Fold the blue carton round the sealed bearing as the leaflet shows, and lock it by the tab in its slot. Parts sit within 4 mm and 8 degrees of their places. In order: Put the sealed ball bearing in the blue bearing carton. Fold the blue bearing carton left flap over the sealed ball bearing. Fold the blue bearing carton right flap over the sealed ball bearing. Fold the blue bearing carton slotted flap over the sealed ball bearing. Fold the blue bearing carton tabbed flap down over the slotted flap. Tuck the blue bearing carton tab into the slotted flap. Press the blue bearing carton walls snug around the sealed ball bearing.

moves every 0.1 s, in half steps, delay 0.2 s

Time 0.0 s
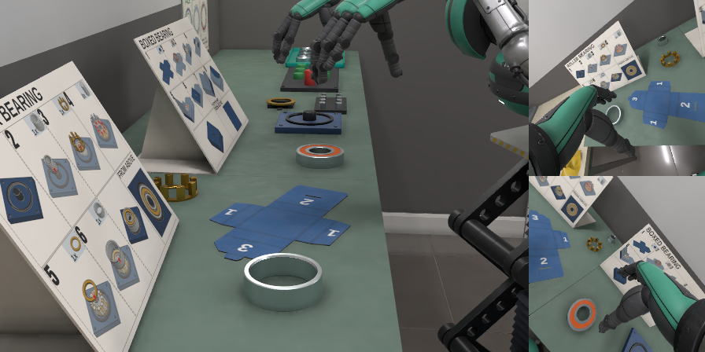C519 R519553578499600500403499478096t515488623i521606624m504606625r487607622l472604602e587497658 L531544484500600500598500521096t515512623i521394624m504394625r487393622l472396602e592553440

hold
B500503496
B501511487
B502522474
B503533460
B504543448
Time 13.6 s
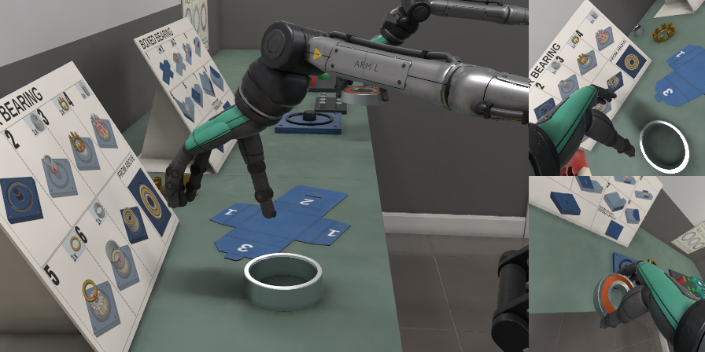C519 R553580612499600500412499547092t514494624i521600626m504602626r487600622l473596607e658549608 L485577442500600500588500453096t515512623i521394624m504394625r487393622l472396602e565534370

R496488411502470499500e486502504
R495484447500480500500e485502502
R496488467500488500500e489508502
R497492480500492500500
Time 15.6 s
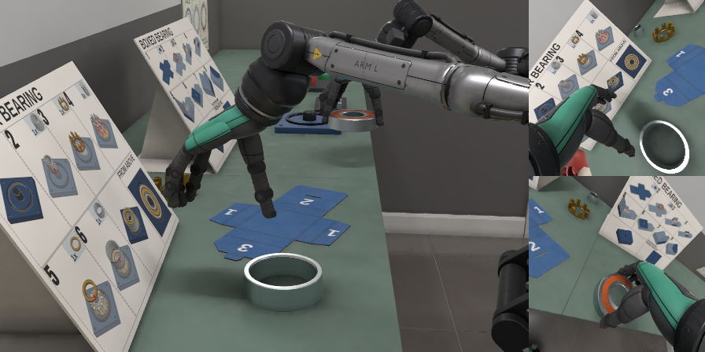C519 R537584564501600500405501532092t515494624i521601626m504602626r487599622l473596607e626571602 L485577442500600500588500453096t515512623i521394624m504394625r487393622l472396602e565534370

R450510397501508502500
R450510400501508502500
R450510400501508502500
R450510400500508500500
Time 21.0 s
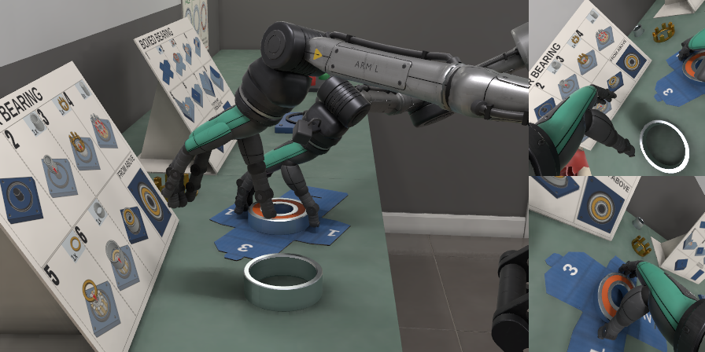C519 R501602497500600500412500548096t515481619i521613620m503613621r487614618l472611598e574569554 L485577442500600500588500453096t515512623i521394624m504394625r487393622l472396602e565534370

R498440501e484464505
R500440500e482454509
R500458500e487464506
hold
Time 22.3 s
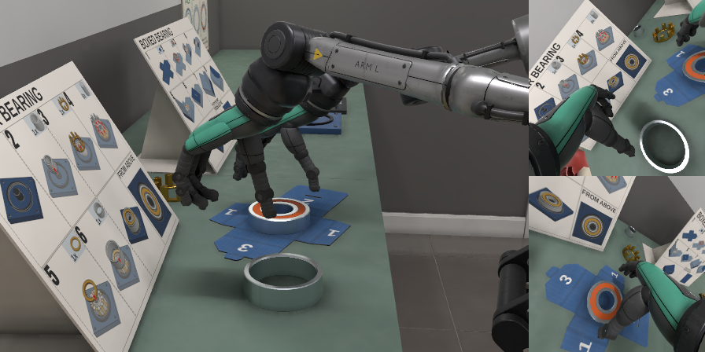C519 R501589497500600500412500548096t515481619i521613620m503613621r487614618l472611598e570560555 L485577442500600500588500453074t515512623i516396624m505452591r489456593l477450598e565534370

Ll500499484
hold
Rm501499500 Lm500500499r500500499l500499497
Rt500501501i498498501m500483501r500492502l500499501
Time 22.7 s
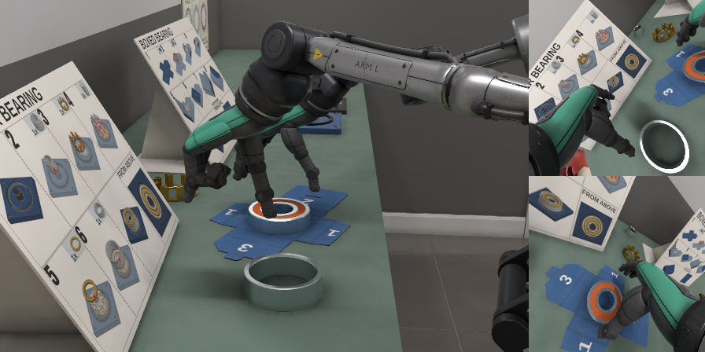C519 R501589497500600500412500548096t515481619i521613620m503613621r487614618l472611598e570560555 L485577442500600500588500453072t515512623i515394624m506456575r490460567l478461561e565534370

Rt500504503i496495503m500454491r500459499l501481508
Rt500506504i495493503m501441469r502432474l505446503
Rt500506503m503454456r503442455l507433475
Ri498497501m502478466r502473452l505455456
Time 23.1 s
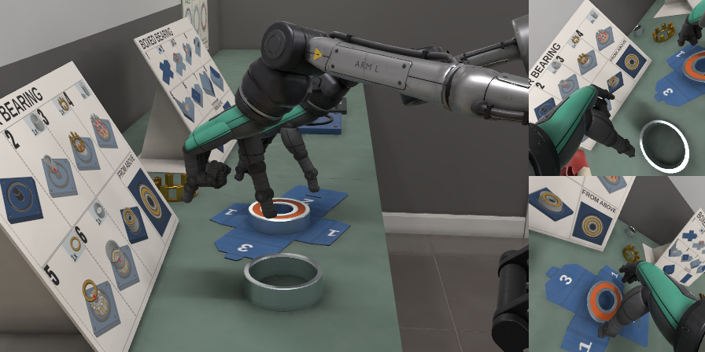C519 R501589497500600500412500548088t515484621i517609623m504565610r487567614l474585607e570560555 L485577442500600500588500453072t515512623i515394624m506456574r490460566l478461560e565534370

Rr501495473l503484462
Rm500498494l501499486
hold
R504500500t500503501i500491502m500500499l500500497 L500500504t500497501i500503501
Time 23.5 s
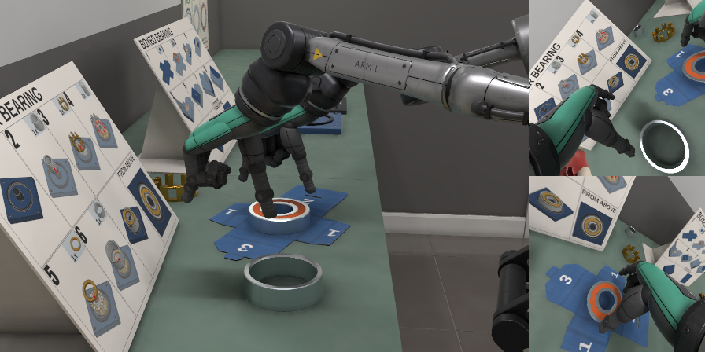C519 R501589497500600500412500548072t515488623i515606624m506543575r490541567l479539563e570560555 L485577442500600500588500453072t515512623i515394624m506456574r490460566l478461560e565534370

R517502497501502502500t500509502i500486502 L498506527t500491502i500508502
R529504494502504503500t500511501i500484497 L497512552499502498500t500489501i500511501
R536504490503504505500t500512500i500488492 L493518565498502497500t500488500i500513499
R537506491503506505500t500509497i500489485 L493516565498500497500t500491497i500511493
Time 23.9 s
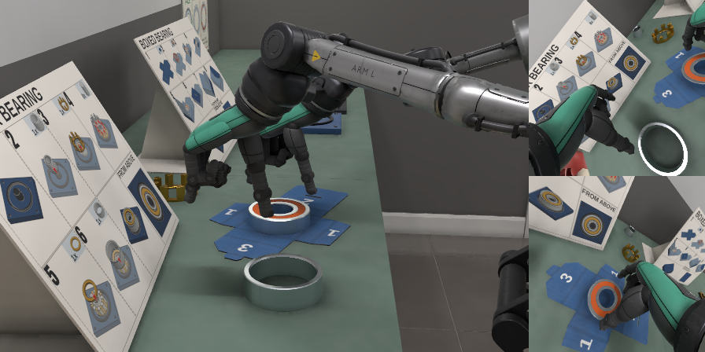C519 R504590496499600501413498549056t515496625i515591625m506543574r490540566l478539560e571561555 L485578447501600500588499453059t515504625i515403626m506456574r490460566l478461560e561543372

R537506491503506505500t500509492i501489486e498494504 L494516567t500491492i500512486
R537504491503506505500t500512484i501490491e495480508 L496514566499500498500t501488484i501511484
R537502491505506504500t500510485i501490497e493474507 L496514566498500497500t500490486i501510490
R538504488505506504500t501511490i501490500e492476503 L495514564t500490490i501510496
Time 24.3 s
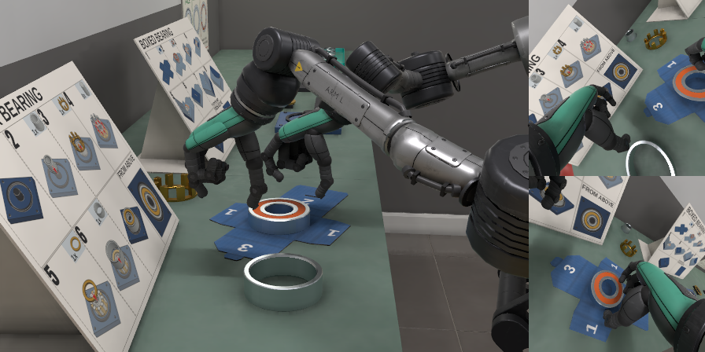C519 R511591494495600503415494552034t516511616i516575608m506543574r490540566l478539560e571561557 L484582460503600499588497453036t516489616i516421612m506456574r490460566l478461560e551558383

R538506488505506504500t501510496i501490500e491476501 L495518564499500498500t501489496i501510499
R536504490503504505500t502511499i501495500e493474500 L495516564499500498500t501490499i501511500
R536504490502504503500t501509500i500496500e493478497 L495514564498500497500t501491500i500505500
R535506492502504503500i500498500e494488494 L495514564t501494500i501504500
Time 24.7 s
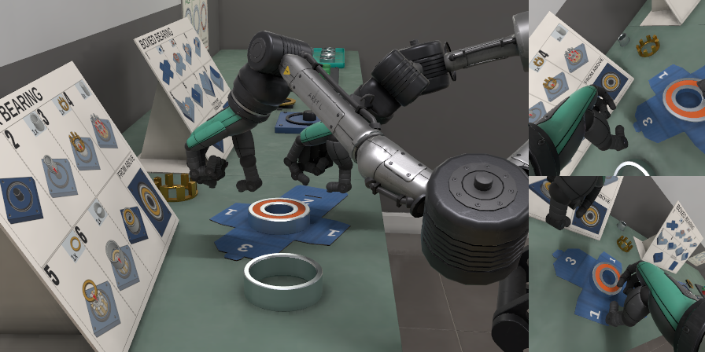C519 R519592492490599506418488555013t517526606i518564608m506543574r490540566l478539560e569556557 L483585474506600498588494453014t517475607i517435608m506456574r490460566l478461560e544564394

R531508493502506503500t500501500 L495516564499500498500t500495500
R524508492502504503500t500502498i501492497m500500498r500500498l501501499 L495516564497500499500t500503499i501504499
R519508493504504502500t500499500i500499500m500501500r500499500l501500500 L495516564497500499500t501495496i502512495m500500497r500499498l501500498
R514510496t500502499i500499499m500500501r500499500e497496492 L497516563499500498500t500498500i499500500m500500501r500499500l501500500
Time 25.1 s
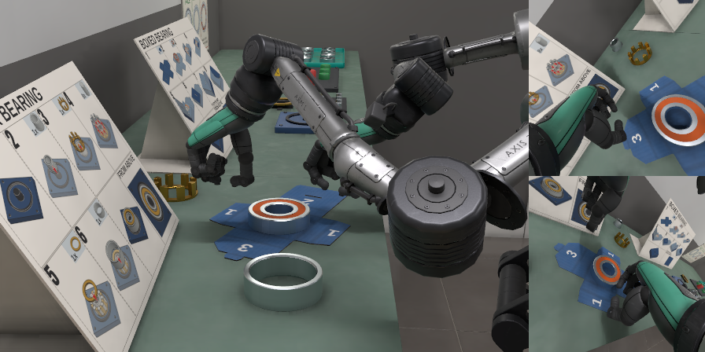C519 R524593491488599508420486558007t517529606i518561607m506543574r490540566l479539559e569555556 L482588486507600496588492453008t517470607i518438608m506456574r490460566l478461560e539568406

R509512495t500502501i499503501m500500501r500500501e500496496 L497516563499500498500t500494498i500503498m500500499r500500499l500500499
R504512495e501500497 L497516563498500497500t500501502i499494503m500500502r500500501l500500501
R501514497i500502501e501506497 L495516560
R497516499e501506497 L496518554499500498500i499496502r500500501
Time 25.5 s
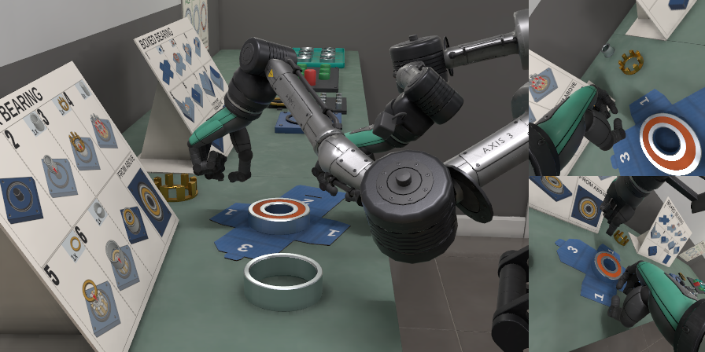C519 R526596490488599509420485558005t517532606i518561608m506543574r490540566l479539560e569555554 L481592500510599495588489453003t518467606i518441607m506457574r490460565l479461559e535569418

R496514498 L495518545
R496514498 L497520537
R498516497 L498524523500500500500
R496516498 L498524515
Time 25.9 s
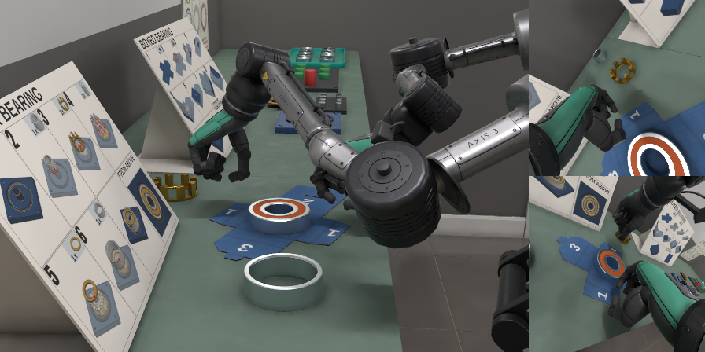C519 R525599489488599509420485558006t517532607i518562608m506543574r490540566l479539560e569556554 L480596508511599494587488453006t518468607i518438608m506457575r490460566l479461560e534570427

R496514498 L499526510
R496514498 L498526508
R496514498 L498526508
R497514499 L498524508
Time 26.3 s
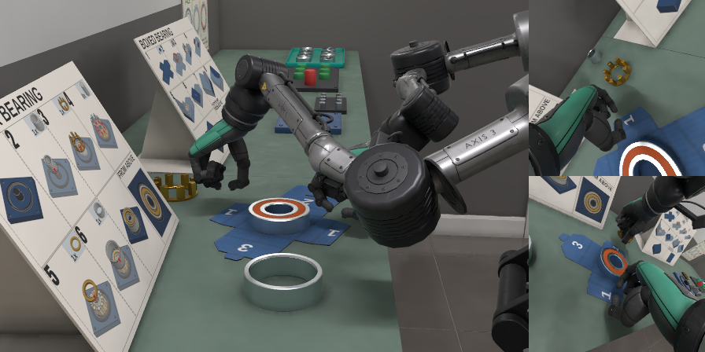C519 R525602489488599509420485558006t517532607i518562608m506543574r490540566l479539560e569557553 L480601510511599494587488453006t518468607i518438608m506457575r490460566l479461560e534571429

hold
R500502500
L500498500
L500500500
